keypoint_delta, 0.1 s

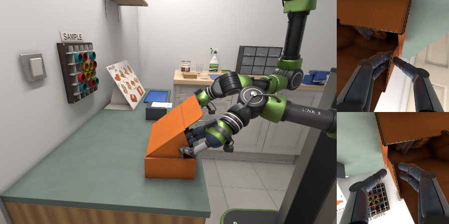R 66 297 695, -77 60 -24, 16 -19 -97, 26, tips 0 -22 146, 12 21 147, -12 21 146. L 55 303 461, -77 59 24, -17 17 -97, 0, tips 0 7 144, 12 -7 146, -12 -7 146. Base. Camera 1240, 1 38 93, 100 -3 0

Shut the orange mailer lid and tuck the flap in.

R540473509501503508494492500t500500500i500500500m500500500 L500500500500502501500502501t500483491i500518490m500518491 B500500500
